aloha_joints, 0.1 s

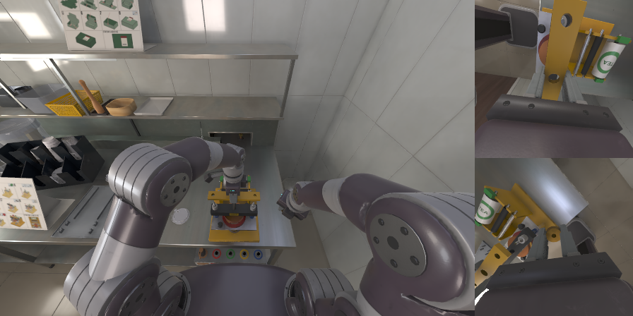R joints -1 -19 30 133 0 18 -142, 327 -187 314, 30 0 -95, -57 -80 -18, 27. L joints -29 4 31 94 0 51 -63, 380 15 331, 0 0 -100, 100 -2 0, 36. Torso joints 857. Base. Camera 23 -1 887, 72 0 -69, 0 -100 0
[-0.498, 0.071, 0.535, 1.647, -0.002, 0.884, -1.093, 0.38, -0.010, -0.329, 0.532, 2.323, -0.001, 0.310, -2.486, 0.29, 0.857, 0.000, 0.000, 0.000]

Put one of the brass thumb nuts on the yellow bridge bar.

[-0.495, 0.060, 0.553, 1.622, 0.003, 0.910, -1.100, 0.00, -0.010, -0.334, 0.490, 2.330, -0.001, 0.349, -2.487, 0.00, 0.847, 0.000, 0.000, 0.000]
